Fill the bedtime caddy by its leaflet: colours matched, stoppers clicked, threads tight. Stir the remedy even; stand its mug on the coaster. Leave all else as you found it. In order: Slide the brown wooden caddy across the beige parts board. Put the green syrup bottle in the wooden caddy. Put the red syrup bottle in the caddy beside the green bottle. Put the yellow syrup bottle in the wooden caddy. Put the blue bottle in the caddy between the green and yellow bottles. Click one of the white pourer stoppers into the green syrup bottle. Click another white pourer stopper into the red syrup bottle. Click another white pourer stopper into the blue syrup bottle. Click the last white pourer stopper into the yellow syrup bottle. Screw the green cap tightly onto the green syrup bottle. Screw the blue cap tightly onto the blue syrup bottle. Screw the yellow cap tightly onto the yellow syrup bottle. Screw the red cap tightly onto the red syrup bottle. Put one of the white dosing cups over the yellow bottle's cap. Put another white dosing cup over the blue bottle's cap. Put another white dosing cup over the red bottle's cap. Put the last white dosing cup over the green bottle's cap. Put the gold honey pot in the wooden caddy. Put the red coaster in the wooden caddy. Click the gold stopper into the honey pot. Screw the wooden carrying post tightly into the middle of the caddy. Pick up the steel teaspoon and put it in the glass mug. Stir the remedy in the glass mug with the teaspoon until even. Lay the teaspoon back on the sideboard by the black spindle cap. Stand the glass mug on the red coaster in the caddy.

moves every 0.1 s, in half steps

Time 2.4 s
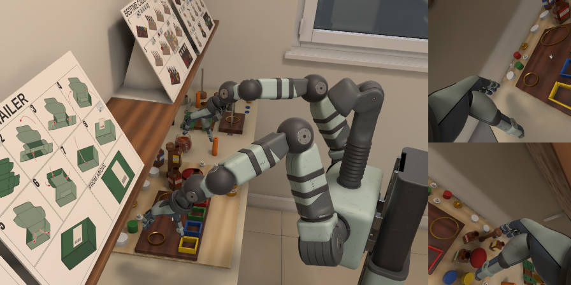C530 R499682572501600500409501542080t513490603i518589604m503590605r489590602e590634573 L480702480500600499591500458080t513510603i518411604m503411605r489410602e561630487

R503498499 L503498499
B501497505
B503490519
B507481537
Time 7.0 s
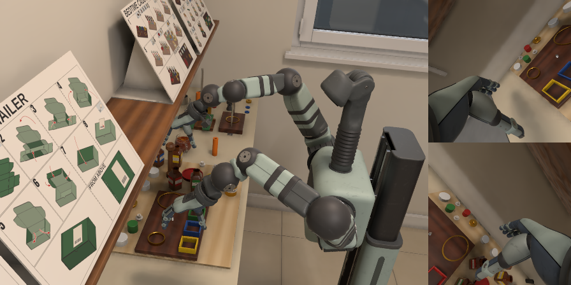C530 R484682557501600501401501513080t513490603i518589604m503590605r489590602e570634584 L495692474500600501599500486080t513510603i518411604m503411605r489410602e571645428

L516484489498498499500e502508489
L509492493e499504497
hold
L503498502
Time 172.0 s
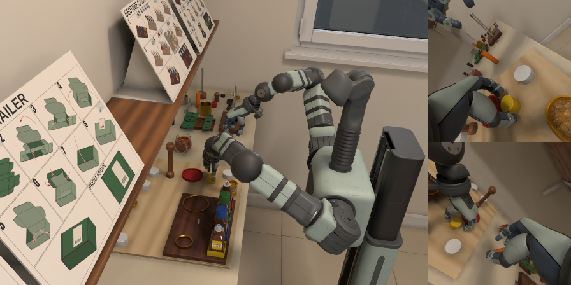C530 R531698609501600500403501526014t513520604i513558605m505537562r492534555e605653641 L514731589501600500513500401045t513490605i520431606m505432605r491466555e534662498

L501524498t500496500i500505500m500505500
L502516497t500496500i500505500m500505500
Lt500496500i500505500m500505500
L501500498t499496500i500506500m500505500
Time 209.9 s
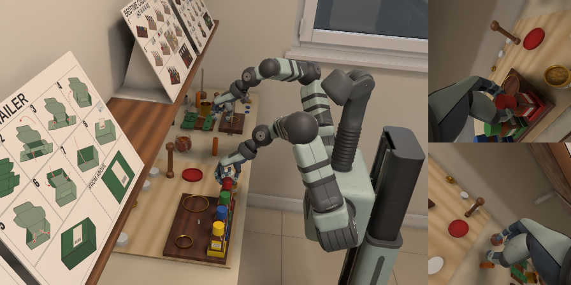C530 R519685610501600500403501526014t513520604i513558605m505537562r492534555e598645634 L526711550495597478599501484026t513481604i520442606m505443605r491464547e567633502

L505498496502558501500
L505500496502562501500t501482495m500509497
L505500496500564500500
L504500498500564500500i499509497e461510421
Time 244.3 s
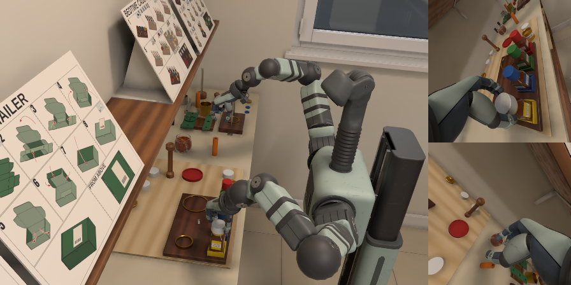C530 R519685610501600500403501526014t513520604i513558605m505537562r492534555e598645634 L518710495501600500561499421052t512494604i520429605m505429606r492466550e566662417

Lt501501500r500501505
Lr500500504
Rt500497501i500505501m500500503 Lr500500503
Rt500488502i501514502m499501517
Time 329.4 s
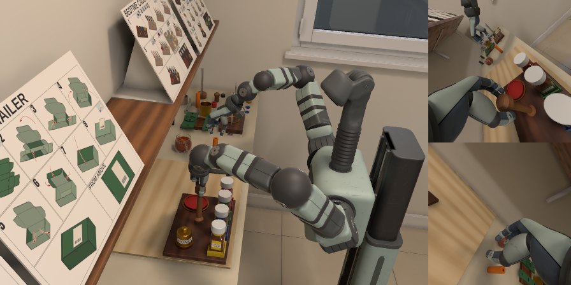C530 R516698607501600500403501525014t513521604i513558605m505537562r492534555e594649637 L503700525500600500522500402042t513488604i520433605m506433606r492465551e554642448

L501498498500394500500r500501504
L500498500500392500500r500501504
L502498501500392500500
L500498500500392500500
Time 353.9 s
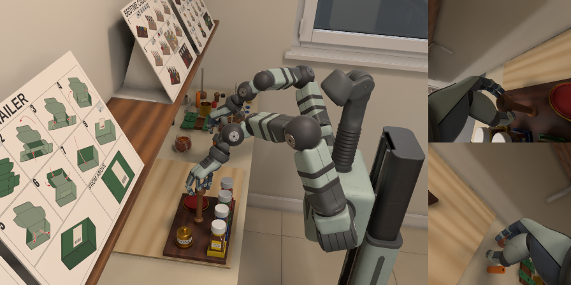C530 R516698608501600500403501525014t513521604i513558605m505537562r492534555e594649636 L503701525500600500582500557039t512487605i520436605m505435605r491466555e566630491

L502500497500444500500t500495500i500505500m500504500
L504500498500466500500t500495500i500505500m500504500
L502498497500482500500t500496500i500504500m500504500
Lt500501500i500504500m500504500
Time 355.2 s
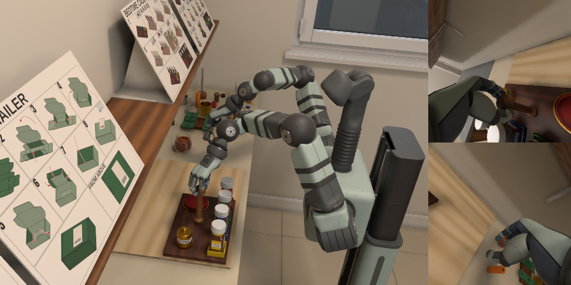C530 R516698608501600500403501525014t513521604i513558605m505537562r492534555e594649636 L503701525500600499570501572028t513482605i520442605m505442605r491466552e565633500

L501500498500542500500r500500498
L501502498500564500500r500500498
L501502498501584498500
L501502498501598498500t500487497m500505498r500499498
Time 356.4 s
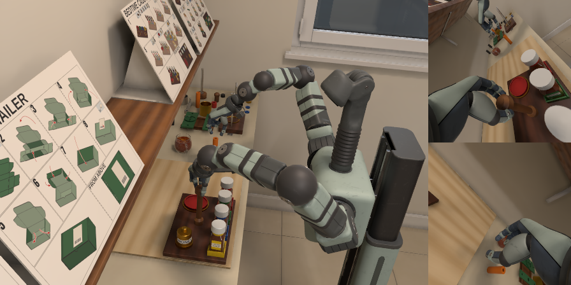C530 R516698607501600500403501525014t513521604i513558605m505537562r492534555e594649636 L503701525500600500523500403027t512482604i520442605m505442605r491464547e557640448

L503500499502596501500t501483496i499508498m500507498
L503500499499580502500t501485497i499507499m500506498
L503500499499558502500t500493499i500503499m500503499
L502500501500536500500t500501500i500500499m500499500
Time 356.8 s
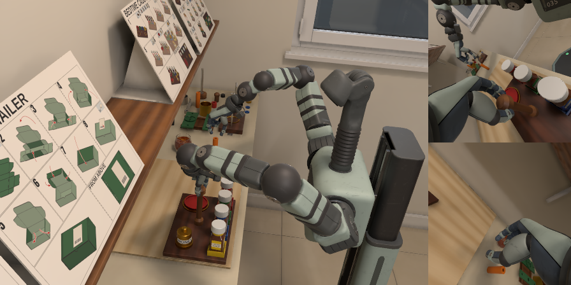C530 R516698608501600500403501525014t513521604i513558605m505537562r492534555e594649637 L504701525499600500470500405028t513483605i520442605m505442605r491464547e549643454

L503500499500518500500i500499500
Lt499500500m500499500
L503500499500492500500t499500500i500499500m500499500
L503498499500478500500t499501500i500498500m500498500
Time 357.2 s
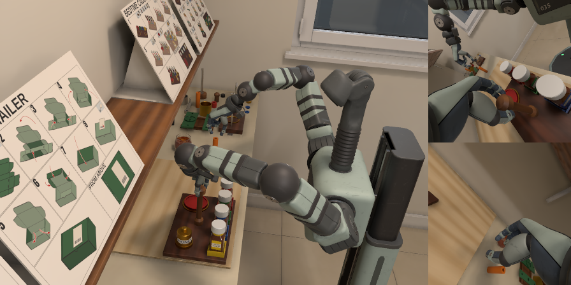C530 R516698607501600500403501525014t513521604i513558605m505537562r492534555e594649637 L504701525499600500470500405032t512485605i520441605m505440605r491464547e548643455

L501498498500458500500t500505500i500494500m500494500r500501501
L501496498501438498500t500506499i500493500m500493500r500501504
L501496498501416498500t500503500r500501505
L501498498500402500500m501498500r500501505e537482478
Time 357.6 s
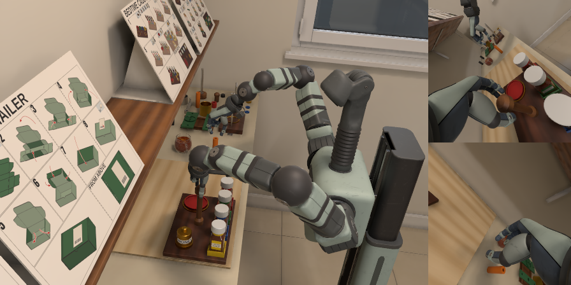C530 R516698607501600500403501525014t513521604i513558605m505537562r492534555e594649637 L503701525500600500531500405043t512489604i520433605m505433605r491465552e556640448

L503498499500394500500r500501504
L502498501500392500500t501499500r500501504
L500498500500390500500
L500498500500392500500
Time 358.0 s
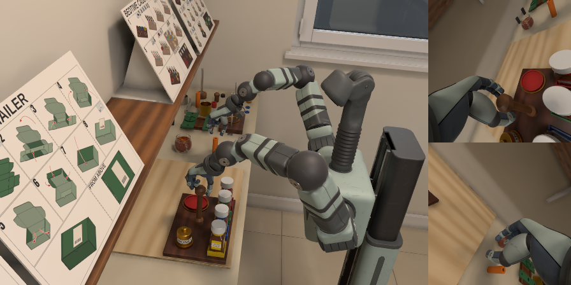C530 R516698607501600500403501525014t513521604i513558605m505537562r492534555e594649637 L503701525500600500586500449042t513488604i520433605m506433605r491466555e563634454

L500498500500390500500
L500500500498392499500
L500500500498392499500
L501500498500394500500t500499500e497508626
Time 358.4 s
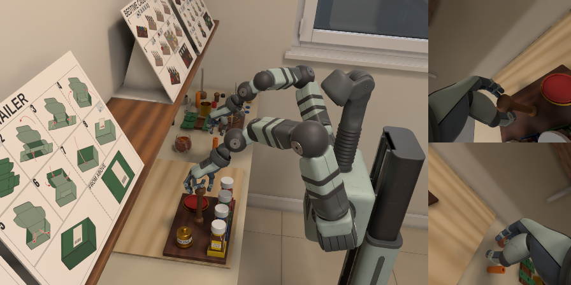C530 R516698608501600500403501525014t513521604i513558605m505537562r492534555e594649636 L503701525500600500596500527042t513488604i520433605m506433605r491466555e568628479

L503500499500404500500t500496500i500504500m500504500
L504502498500422500500t500495500i500505500m500505500
L502502497500444500500t500495500i500505500m500505500
L502500497500464500500t500496500i500505500m500505500
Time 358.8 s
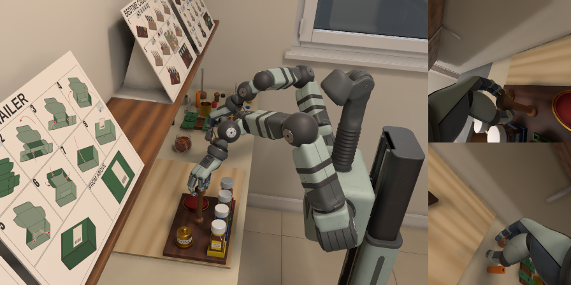C530 R516698608501600500403501525014t513521604i513558605m505537562r492534555e594649636 L503702525500600500570500572033t513484605i520438605m506438605r491466555e566632499

L502498497500482500500t500496500i500504500m500505500
Lt500499500i500504500m500505500
Lt500501500i500505500m500499500
Lt500494499i500502500m500502499
Lt501486497i499503499m499505498r500500498
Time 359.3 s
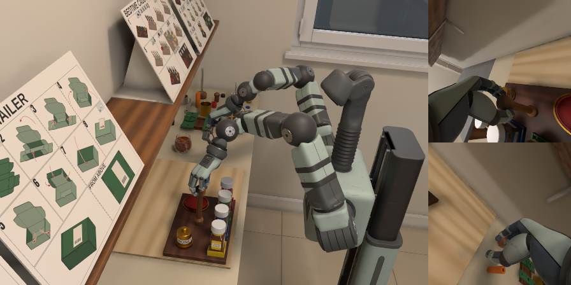C530 R516698608501600500403501525014t513521604i513558605m505537562r492534555e594649636 L503702525500600500566500575029t513483605i520442606m506440605r491466555e566633501

L503500499t501484497i499505499m499507498
Lt501488497m500506498r500500497
Lt501488497m500507498
Lt501487497i499507498r500500498
L501500498500508500500t501480495i499510497m500510497r500500498
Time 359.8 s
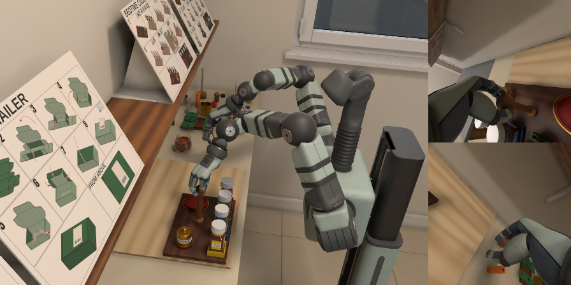C530 R516698608501600500403501525014t513521604i513558605m505537562r492534555e594649637 L503702525500600500566500575028t513481604i520441605m505441605r491466552e566633501

L501500498500522500500t501478494i499511497m500511497r500500498
L501500498500544500500r500500498
L501502498500564500500t501479494i499510497r500499498
L501502498500584500500t501480495i499509498m500510497r500499498
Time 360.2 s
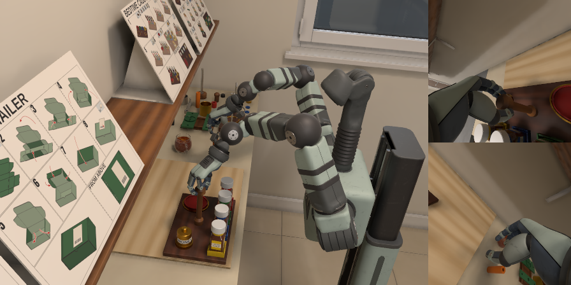C530 R516698608501600500403501525014t513521604i513558605m505537562r492534555e594649636 L503702525500600499586501551027t513481604i520442605m505441605r491466549e567629492

L501502498500598500500t502478493i498510497m499511496r500499498
L504502498503606499500t502475492i498511497m499512496
L504502498503606499500t502472490i498513496m499513495r500499499e479518371
L504500498500608500500
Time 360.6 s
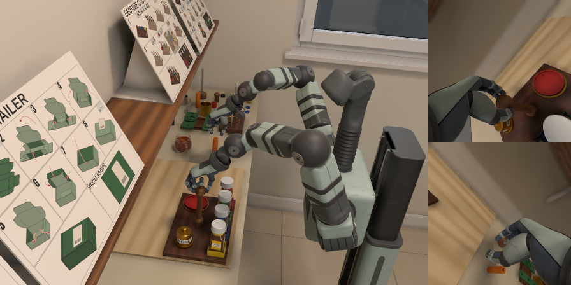C530 R516698607501600500403501525014t513521604i513558605m505537562r492534555e594649637 L503701525500600500597500478026t513481604i520442605m504441605r491465548e566629466

L501500498500608500500r500499499
L501500498500608500500
L502500497502608501500t501476492i498511497m501512495
L501502498502608501500t501473491i498513497m501514495
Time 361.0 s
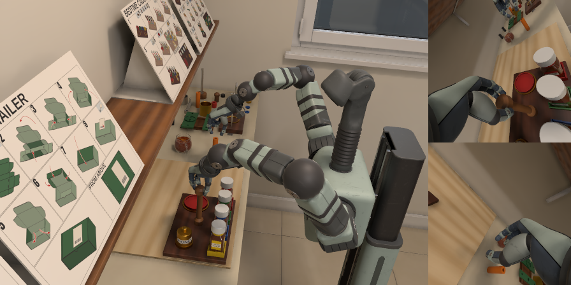C530 R516698607501600500403501525014t513521604i513558605m505537562r492534555e594649637 L504701525499600500551500414026t513480604i520442605m504441605r491464547e559637449

L501500498500606500500i498513496
L501500498500594500500t501473490
L501502498500580500500t501475492i498512496m500513495
L501502498500558500500t500488497i499505499m500506498
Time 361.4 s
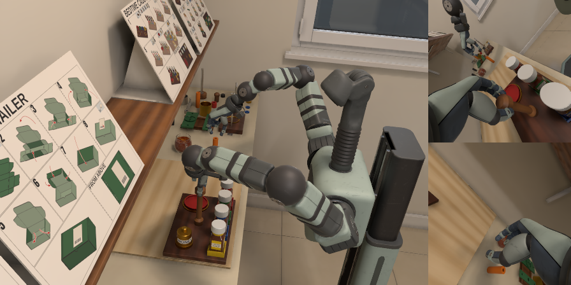C530 R516698607501600500403501525014t513521604i513558605m505537562r492534555e594649637 L504701525499600500483500401026t513481604i520442605m505441605r491464547e551642452

L501500498500538500500t500501500i500500501m499500500
L503500499498518499500i500499500m500499500
hold
L501500498500492500500t499500500i500499500m501499500
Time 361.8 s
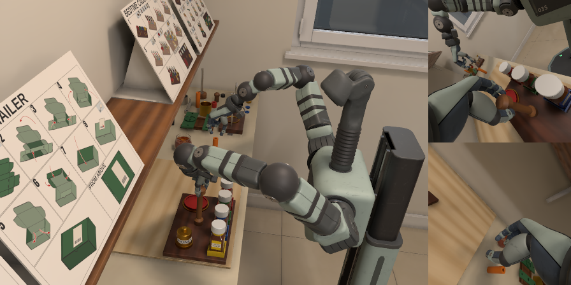C530 R516698607501600500403501525014t513521604i513558605m505537562r492534555e594649637 L504701525500600500466500406030t514483604i520441605m505440605r491464547e548643455

L500500500500480500500t499501500i500498500m500498500
L500498500500462500500t499505500i500494500m500494500r500501501
L502496501500442500500t499508500i500492500m500492500r500501504e521496468
L503496499500424500500t499506500i500494500m500495500r500502506
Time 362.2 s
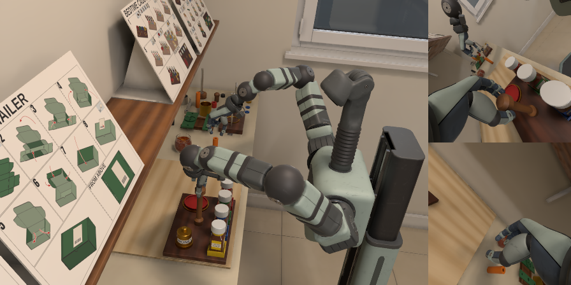C530 R516698607501600500403501525014t513521604i513558605m505537562r492534555e594649637 L503701525500600500492500400040t513487605i520435606m505434606r491465548e551642451

L501498498500408500500t500502500i500498500r500502506
L501498498500400500500t500499500r500501504
L503498499500398500500r500500503
L502498501500396500500
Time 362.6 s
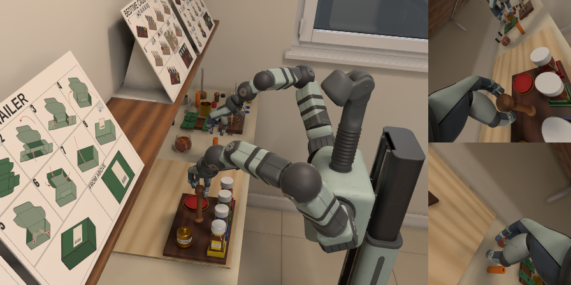C530 R516698607501600500403501525014t513521604i513558605m505537562r492534555e594649637 L503701525500600500561500421044t513489605i520433606m505432606r491466554e560637449

L500498500500396500500
L500498500500396500500
L503500499500398500500
L501500498500398500500e510484616
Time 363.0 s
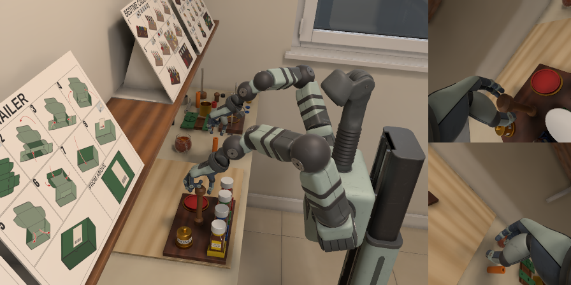C530 R516698608501600500403501525014t513521604i513558605m505537562r492534555e594649636 L503701525500600500599500487043t513489605i520433606m505432606r491466555e566628469

L501500498500400500500t500499500i500501500m500501500
L500500500500412500500t500496500i500505500m500505500
L501500498500428500500t500495500i500505500
L502500497500450500500t500495500i500506500m500506500
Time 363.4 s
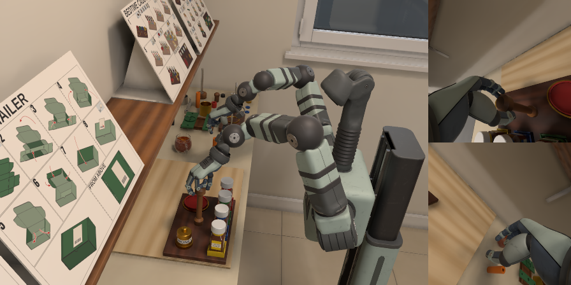C530 R516698608501600500403501525014t513521604i513558605m505537562r492534555e594649636 L503702525500600500586500550037t513486605i520437606m505436606r491466555e567629491

L502500497500468500500t500496500i500506500m500506500
L502498497500484500500t500496500i500506500m500506500
Lt500501500i500506500m500506500
Lt500497499i499503499m500502499
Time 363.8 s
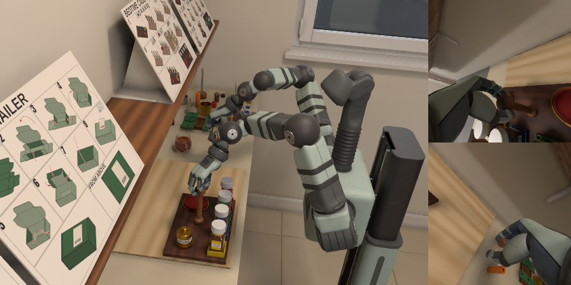C530 R516698608501600500403501525014t513521604i513558605m505537562r492534555e594649636 L503702525500600500578500563029t513484605i521443606m505442606r491466555e566631496

L503500499500500500500t501485497i499507498m500506497r500500499
Lt502474492i498511496m500510495r500500497
Lt503471491i498514496m500513495
hold
Lt503472491i498515496m499514495r500500498
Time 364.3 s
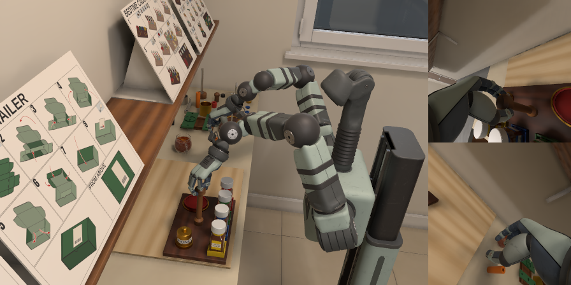C530 R516698608501600500403501525014t513521604i513558605m505537562r492534555e594649637 L503702525500600500578500563026t513481604i520443606m505442605r491466552e566631496

Li498515495r500500498
L501500498500510500500t503472490r500500498
L501500498500522500500
L502500497500544500500r500499498
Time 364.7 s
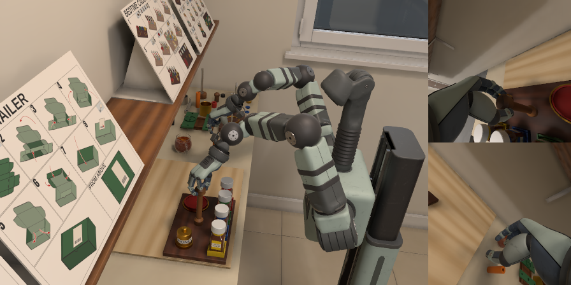C530 R516698608501600500403501525014t513521604i513558605m505537562r492534555e594649637 L503702525500600499585500553026t513481604i521443605m504443605r491466550e567630494

L502500497500564500500
L503502499500580500500
L503502499500594500500r500499498e488502388
L503500499503600499500
